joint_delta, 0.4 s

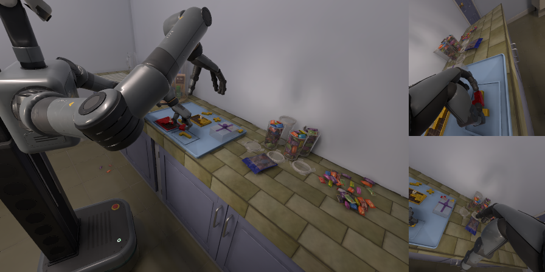R joints 80 79 -44 97 -98 88 -143, 566 -205 1119, 1 0 -100, 100 0 1, 96, tips 17 -11 123, 29 104 124, 6 105 125, -18 105 121. L joints 42 42 -48 112 45 -68 26, 574 35 822, 0 0 -100, -77 64 0, 17, tips 17 -23 108, 26 -68 109, 6 -45 64, -13 -42 57. Torso joints 546. Base. Camera 257 -792 1345, 41 74 -54, 90 -44 8

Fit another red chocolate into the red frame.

Rt500500501i500500500m500499500r500500500 L439503517552316354799484t501493498i499509496m500500500r500500500 B500500500
